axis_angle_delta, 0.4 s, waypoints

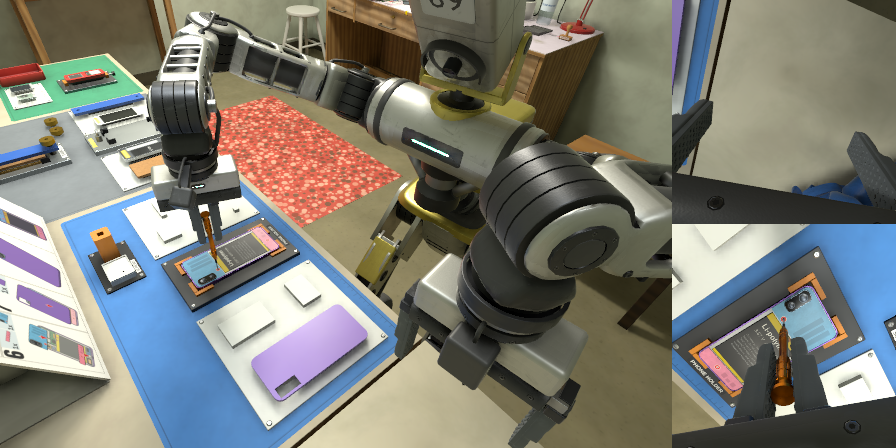R 456 -166 96, 0 0 -100, 90 -44 0, 13. L 450 250 177, 0 0 -100, 0 100 0, 110. Base. Camera 661 275 523, -56 -49 -66, -68 73 4

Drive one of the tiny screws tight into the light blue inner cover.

right position: -0.1 0.1 -0.2; rotation: 0.00 0.00 -1.00 51.9; gripper: 0.0
left position: 0.0 0.0 0.0
base: 0.0 0.0 0.0
